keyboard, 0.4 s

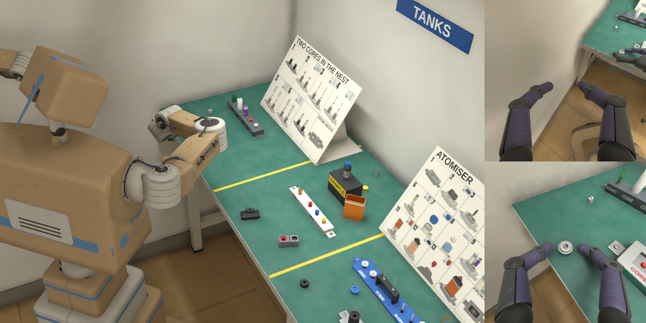R -223 1214 1715, 19 56 81, 97 0 -23, 40, tips 0 -28 146, 0 28 147. L -531 1055 1672, 37 68 63, 86 0 -51, 39, tips 0 28 146, 0 -28 147. Base. Camera 1227, 0 62 78, 100 1 0

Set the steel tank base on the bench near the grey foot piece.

R> x10 thumb 0 5 0 index 0 -5 0
